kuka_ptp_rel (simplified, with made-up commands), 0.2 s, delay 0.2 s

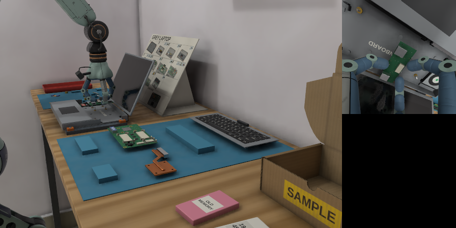R joints 1 12 120 1 38 -92, 381 -1 44, 0 1 -100, 0 100 1, 34, tips 0 -29 133, 20 13 132, -20 13 132. Torso joints 210. Base. Camera 99 -1183 345, 41 87 -28, 90 -43 -2

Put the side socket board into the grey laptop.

PTP_REL {A1 5.90, A2 1.39, A3 -1.04, A4 2.43, A5 0.00, A6 -7.72}
GRIP(19.9)
